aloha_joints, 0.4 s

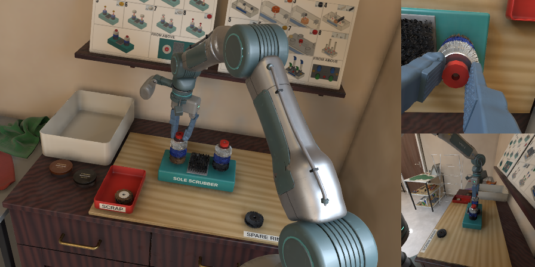R joints -25 48 75 2 54 42, 643 291 174, 2 5 -100, 33 94 5, 27. Torso joints 329. Camera -409 270 855, 84 -5 -54, 1 -99 11
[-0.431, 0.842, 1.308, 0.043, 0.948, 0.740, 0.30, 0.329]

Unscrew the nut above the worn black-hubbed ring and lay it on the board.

[-0.429, 0.842, 1.308, 0.059, 0.969, 0.302, 0.00, 0.330]
